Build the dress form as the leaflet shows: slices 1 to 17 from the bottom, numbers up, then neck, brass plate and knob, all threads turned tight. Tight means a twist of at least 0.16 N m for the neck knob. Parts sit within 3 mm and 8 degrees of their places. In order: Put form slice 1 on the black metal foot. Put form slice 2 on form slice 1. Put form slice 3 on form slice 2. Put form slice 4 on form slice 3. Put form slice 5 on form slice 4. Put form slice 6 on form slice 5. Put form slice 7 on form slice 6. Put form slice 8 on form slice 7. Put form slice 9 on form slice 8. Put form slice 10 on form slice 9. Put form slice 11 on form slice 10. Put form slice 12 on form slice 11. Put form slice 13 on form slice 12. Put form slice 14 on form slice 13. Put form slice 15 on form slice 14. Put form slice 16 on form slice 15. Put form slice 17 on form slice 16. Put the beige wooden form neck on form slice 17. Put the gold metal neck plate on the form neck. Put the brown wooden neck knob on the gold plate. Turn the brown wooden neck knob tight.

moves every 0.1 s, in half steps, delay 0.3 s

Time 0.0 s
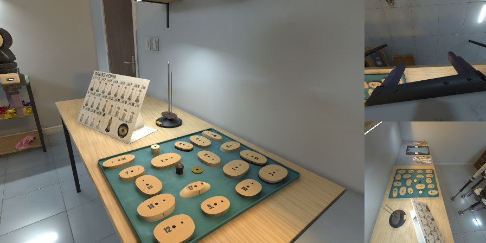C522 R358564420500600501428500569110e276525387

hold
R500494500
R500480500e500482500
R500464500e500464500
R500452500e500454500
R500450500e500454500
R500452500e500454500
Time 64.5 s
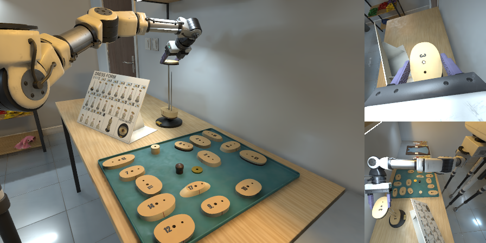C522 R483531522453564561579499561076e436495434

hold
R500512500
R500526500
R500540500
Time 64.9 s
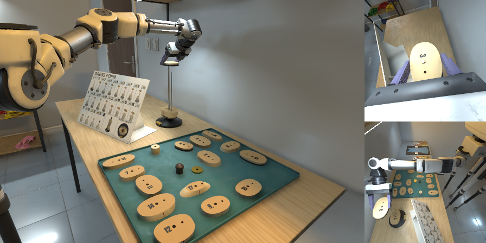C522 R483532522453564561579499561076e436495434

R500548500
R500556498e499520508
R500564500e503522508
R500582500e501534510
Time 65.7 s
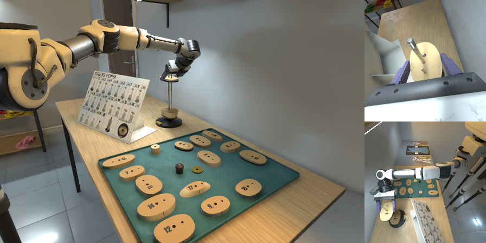C522 R483557522453564561579499561076e435506437

R500602498e512556503
R500582498e510548501
R500560498e508534499
R500540498
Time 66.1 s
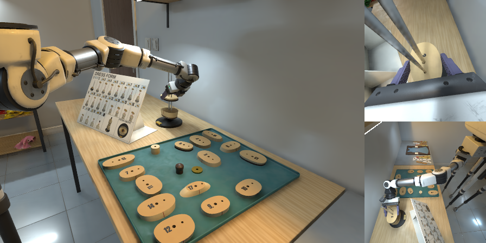C522 R483581522453563561579499561076e438519439

R500524498
R500514498
hold
hold
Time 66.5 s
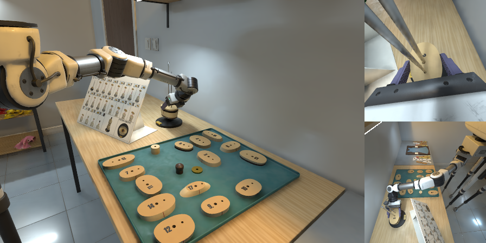C522 R483591522453563562579499561076e439525439

R500504498498500500516
hold
hold
hold
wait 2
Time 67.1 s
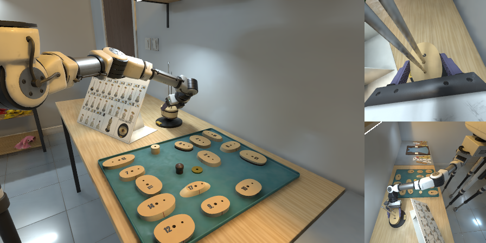C522 R483592522453563561579499561087e439525439

R504494496
R511494485
R526492466
R542488445
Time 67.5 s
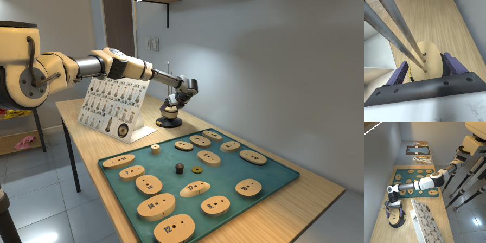C522 R483592521453564561579500561092e439525439

R557486424500500500491e524482492
R568492403e531486490
R573500391e541496487
R573508387e545498483
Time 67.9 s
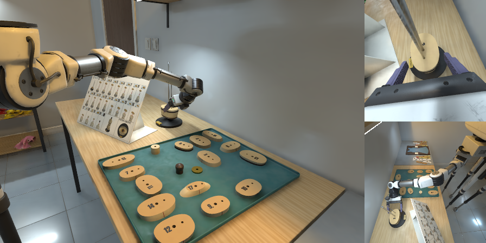C522 R492589510453564561579499561092e442522438

R571518385e553512480
R571522387e555518476
R571528389500502500500e560522472
R571530389e564526466
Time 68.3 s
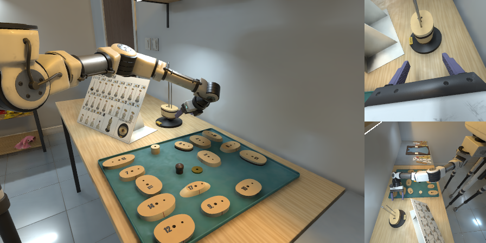C522 R508591486453564561579499561083e451522434

R565528397e566524462
R556524412
R544518433
R529512456498502500500
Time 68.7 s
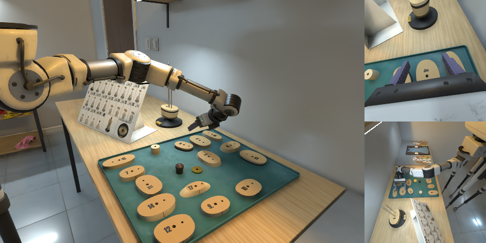C522 R523597462454564562580499560083e465527427

R517506477
hold
hold
hold
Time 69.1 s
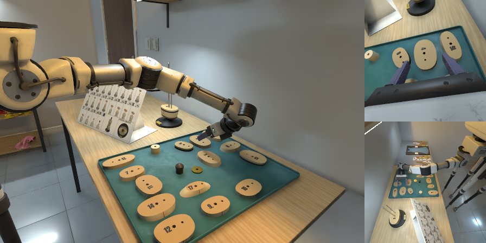C522 R530600452454564562580500560083e472531422

hold
R494504506500498500500
R489510515
R480520527
R472526536
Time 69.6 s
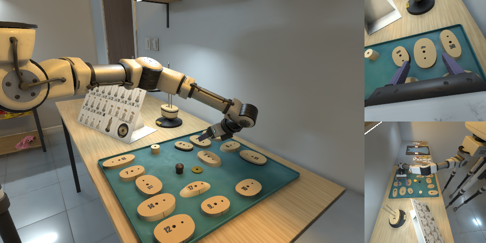C522 R530600452454564562580500560083e472531422

R472532536
R476534530
R483530521
R491522513e496506502
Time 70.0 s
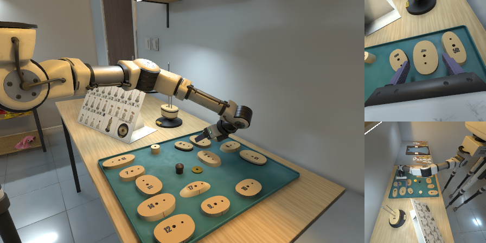C522 R525605458454564561580500560083e468534425

R498512504e500502500
Re504498498
R500502498500500500500
R500502498500500500488
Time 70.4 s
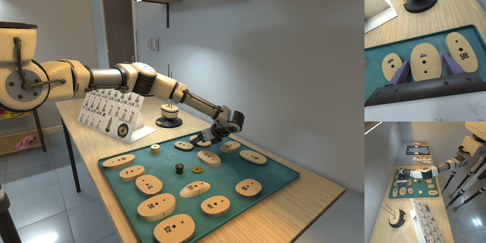C522 R522610462454564562580499560083e466536426

R500502500
hold
hold
hold
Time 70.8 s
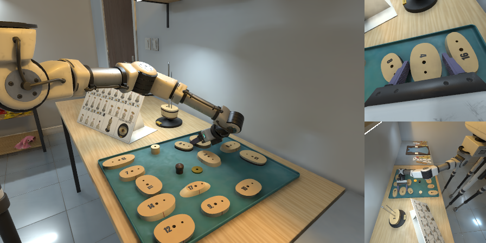C522 R522610462454564562580499560083e467535426

hold
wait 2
R500490500
R498474500
R495444508
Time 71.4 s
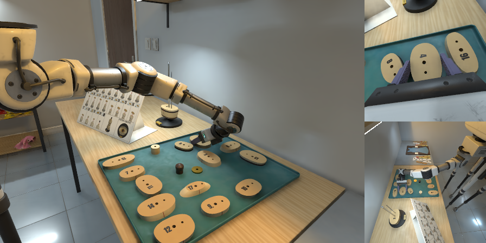C522 R522610462454564562580499560074e467535426

R489418517
R484396531
R477384540500500500500e461424521
R473380548e463404512
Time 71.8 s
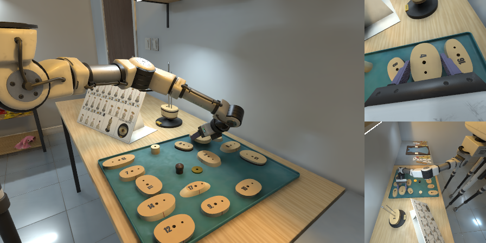C522 R521599464454564562580499560074e463529428

R469380552e466402504
R468380554500500500500e460420505
R468382556e456432503
R466384558e460438499
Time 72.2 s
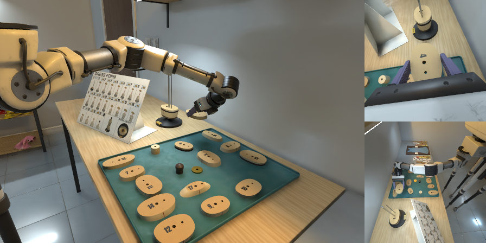C522 R515574474455564562580499560074e455510431

R466386560e466444494
R462388565502500502500e468460498
R458392569e472464498
R453400575502498502500e476466494
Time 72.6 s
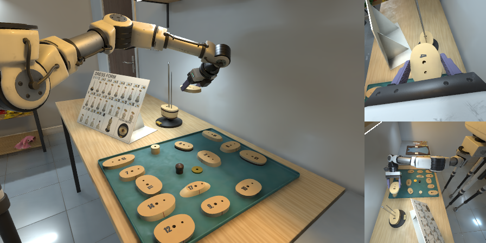C522 R508549486455565562580499560074e447497431

R449410580e482472493
R447436580502498502500e484486499
R445464580502498500500e482498503
R445494576e483510509
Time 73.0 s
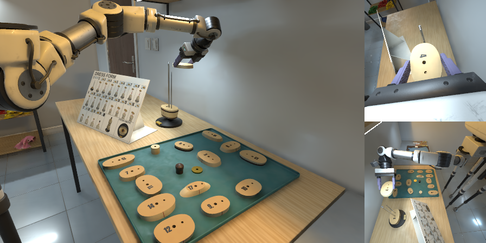C522 R498527502454564562580499561074e441490430

R448512568500500500500e483518513
R461518549e487516511
R478514530e492510507
R491508513500500500500
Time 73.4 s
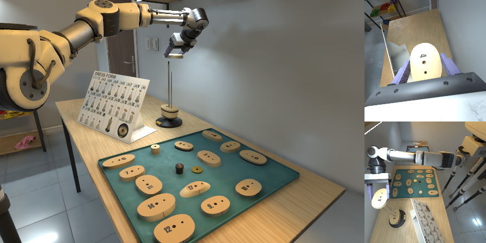C522 R486523518453563561579500562074e438491432

hold
hold
hold
R502506500
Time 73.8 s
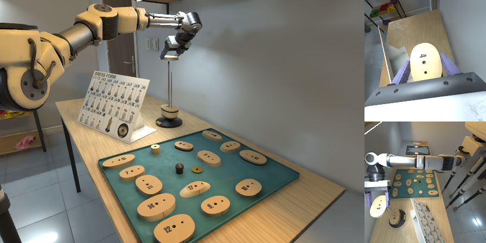C522 R482525522453564561579500561074e437493433

R502514500
R502518500
R500518500
R498518500
R498518500
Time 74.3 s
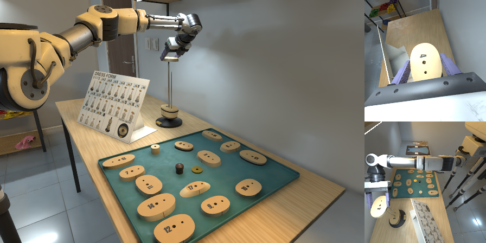C522 R483528522453563561579500561074e437494433

R500514500
R502510500
hold
hold
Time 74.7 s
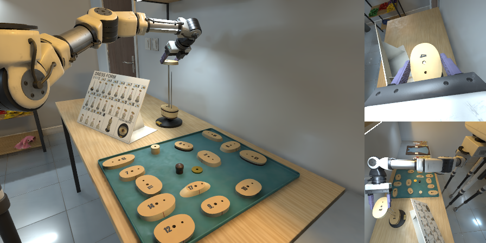C522 R483531522453563561579500561074e436495434

R500498500500500498500
hold
R500502498
R500512498
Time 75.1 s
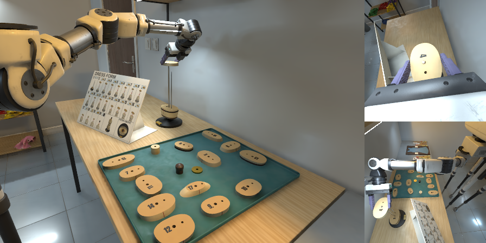C522 R483532522453564561579499562074e436496434

R500524500
R500536500
R500546500e498514506
R500554500e500516506
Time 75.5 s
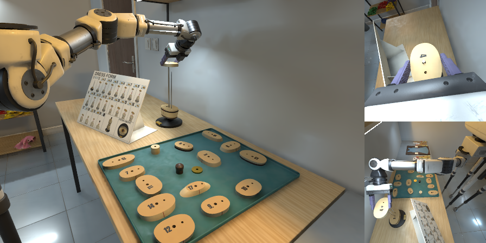C522 R483534522453564561579499562074e436497435

R500560500
R500578500
R500596500
R500606500
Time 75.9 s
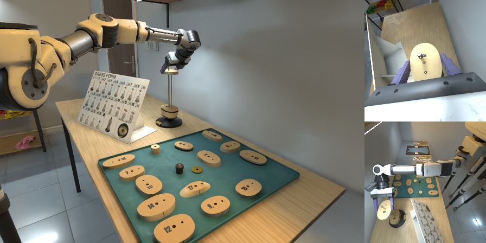C522 R483546522453564561579499562074e435501436

R500608500e509554509
R500606500e510550505
R500596498e510548503
R500576498e508540501
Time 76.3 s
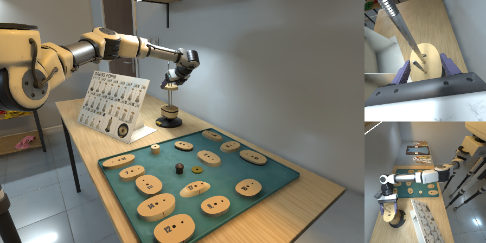C522 R483568522453564561579499562074e436512438

R500556500
R500536500
R500524500
R500510500
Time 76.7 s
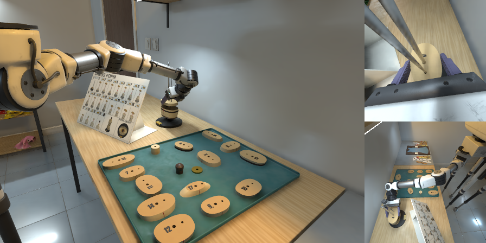C522 R483585522453564561579499562074e438521439

hold
R502502498
hold
R502502500500500500517
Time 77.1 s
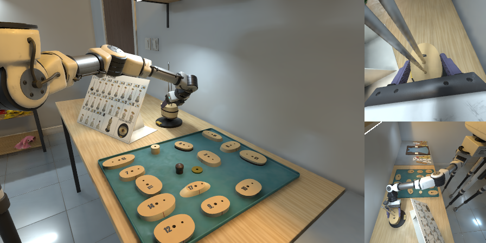C522 R483588522453564561579499562074e438523439

hold
R500502500
hold
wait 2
R502498498
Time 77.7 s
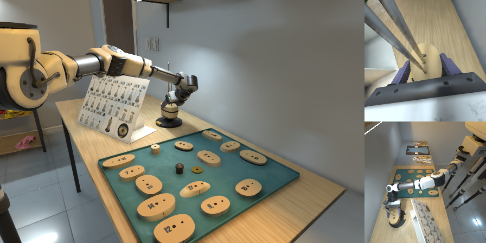C522 R483588522453563561579499562084e438523439

R507496491
R515494481
R527492460
R542488441500500500495
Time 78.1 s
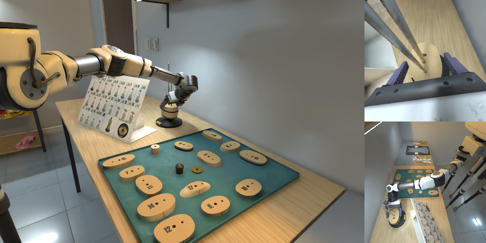C522 R483588521453564561579499562091e438523439

R553490418e524482494
R558492402e526482492
R557498390e528490492
R553504386e529494490
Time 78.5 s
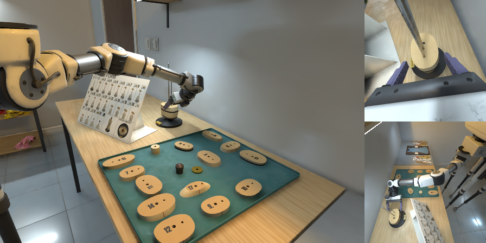C522 R492586509453564561579499561091e441520438

R550510384e537500488
R550512384
R552516384
R550520384e558498474
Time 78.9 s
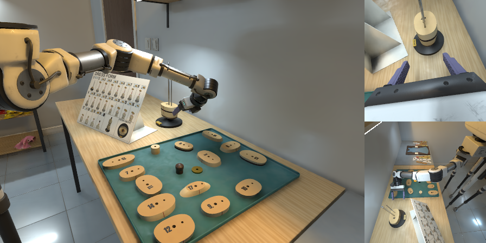C522 R504587485454564562579499561086e447518436

R553522386498502502500e568484465
R553522388e571486459
R553524388500502500500e569502457
R553524388e575502449
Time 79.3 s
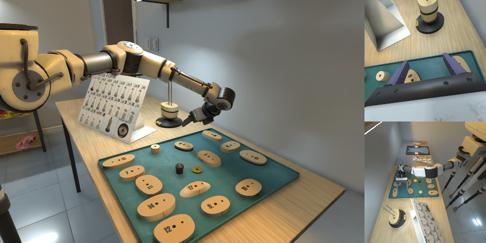C522 R515591460454564562580499560086e459518431

R551526388e571504445
R551522392498502500500e567518445
R546522407e555526450
R537518425e547514453
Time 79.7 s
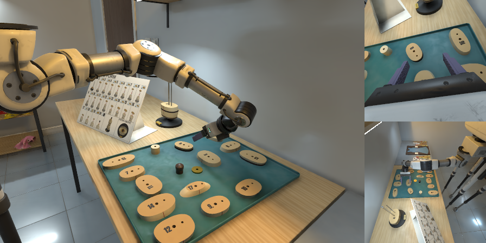C522 R527596435455564562580499560086e475519420

R525512448e532500464
R514506469500502498500e521492477
R505504488
R502502496500500500500
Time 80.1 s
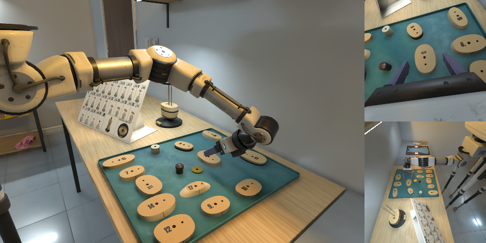C522 R535600418455564562581499559086e485522410

hold
hold
R497504508
R491510517
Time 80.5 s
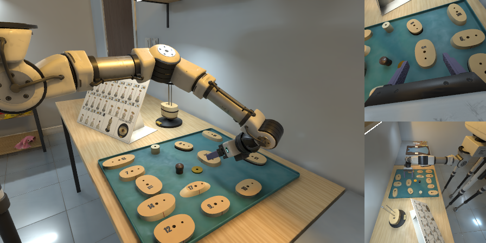C522 R536600417456564563581499559086e487521408

R480518527
R472526534
R472532536
R478534532
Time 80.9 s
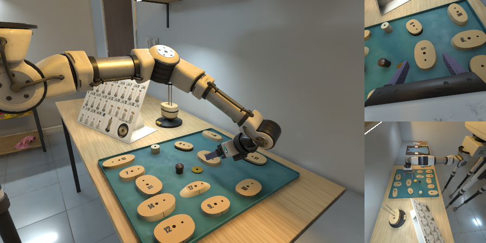C522 R534602420456564563581499559086e485522410

R485530521e493508511
R493522511
R498510504
hold
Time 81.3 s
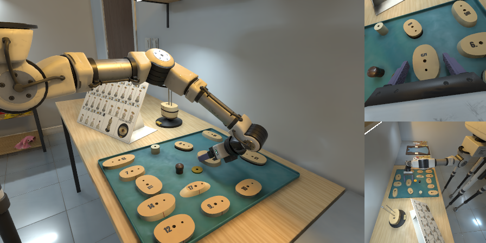C522 R529609426456564563581499559086e481525414

hold
R500502500500500500482
hold
hold
hold
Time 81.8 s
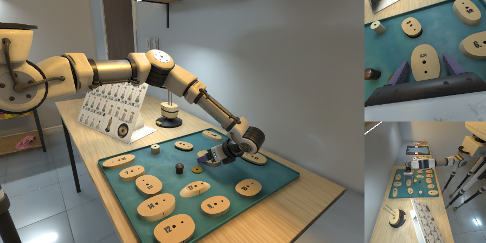C522 R529610427456564563581499559086e481525414

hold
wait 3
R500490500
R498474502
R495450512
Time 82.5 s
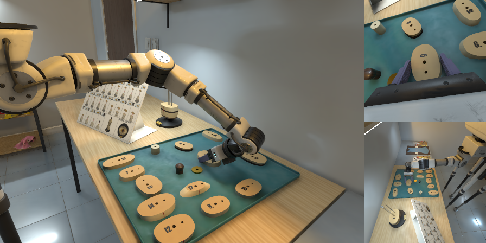C522 R529610427456564563581499559073e481525414

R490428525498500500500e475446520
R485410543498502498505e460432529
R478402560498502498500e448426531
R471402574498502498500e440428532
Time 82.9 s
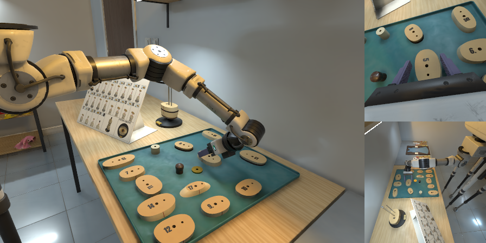C522 R527600430456564563581499558073e478518417

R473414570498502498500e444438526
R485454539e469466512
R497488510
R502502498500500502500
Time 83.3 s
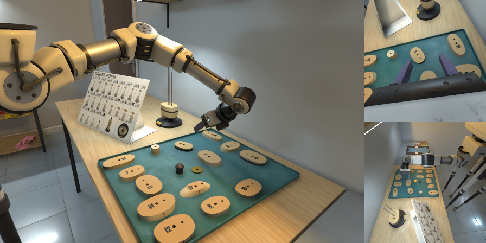C522 R522580444459566562582498557068e466503424

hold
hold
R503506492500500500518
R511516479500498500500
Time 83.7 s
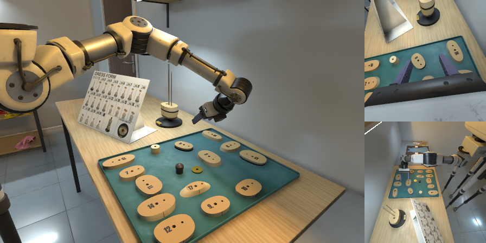C522 R522578445458566562582499557068e465502424

R522530462
R530542446502498502500
R539556427502496502500e564550462
R545564419502496502500e569554451
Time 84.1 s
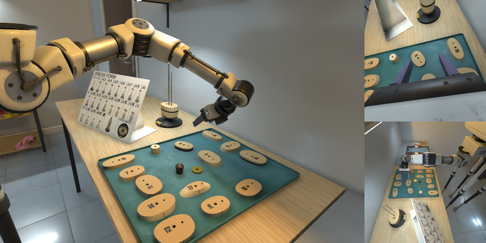C522 R524582441458566562582499557081e468505422

R543562423502498500500e559552452
R534550436502498500500e549550457
R523534456e530534470
R516520473500498500500e519518479
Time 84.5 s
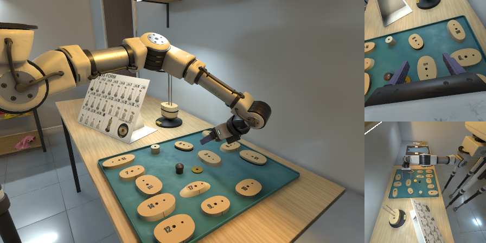C522 R533595424455565562581499559086e482516413

R507510487
hold
hold
hold
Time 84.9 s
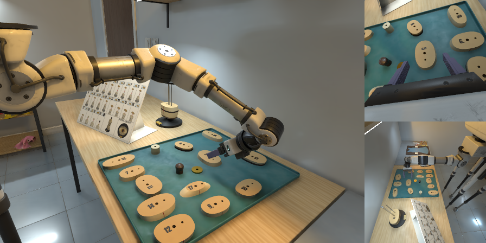C522 R536600417454564561580499561086e487521408

R496504506500502500500
R491510515
R480518525500504500500
R472526534500504500500
R472532536500504500500
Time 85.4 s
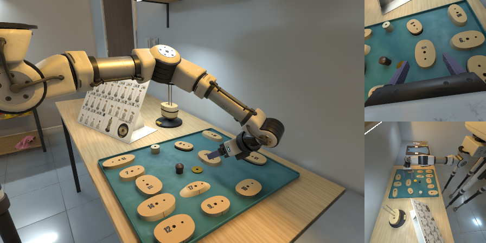C522 R536601418455564562580499560086e486522409

R478536532500504500500
R485530521
R493522511e496506504
R496512504e502502500
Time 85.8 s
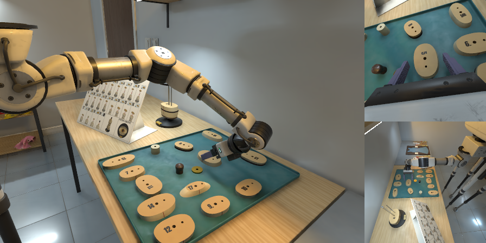C522 R531606425456564563582499558086e482524414

Re502500500
hold
R500500500500500500482
hold
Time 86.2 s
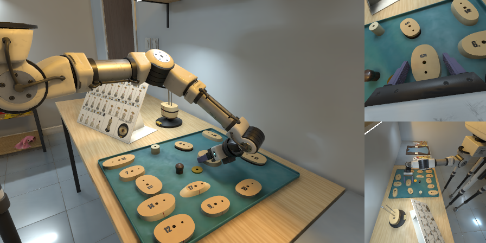C522 R529610428457564564582499557086e481525414

hold
hold
hold
hold
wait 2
